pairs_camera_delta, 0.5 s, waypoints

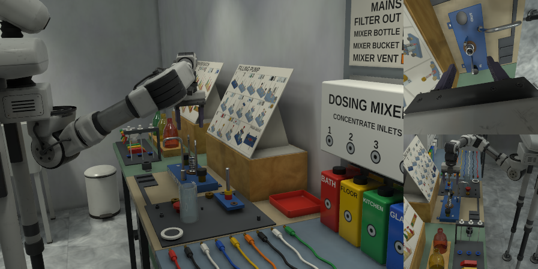R -42 -33 1385, 5 98 22, -95 11 -28, 71. Base. Camera 485, -5 -97 -23

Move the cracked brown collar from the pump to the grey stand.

position x=+8 y=+105 z=+39 rotation rx=+0.3 ry=+0.0 rz=-0.2
